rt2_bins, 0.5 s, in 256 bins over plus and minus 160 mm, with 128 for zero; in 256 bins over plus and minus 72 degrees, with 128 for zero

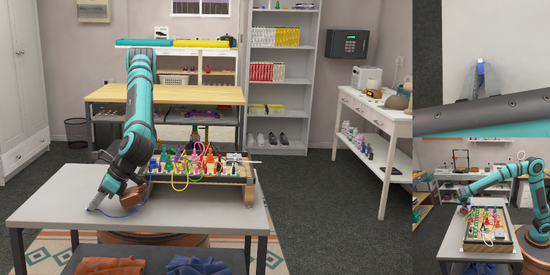R 761 268 18, 29 -53 -80, -87 -49 0, 12. Camera 1609 1023 568, -87 -39 -29, -42 91 2

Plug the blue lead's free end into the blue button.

0 123 130 169 137 133 127 255
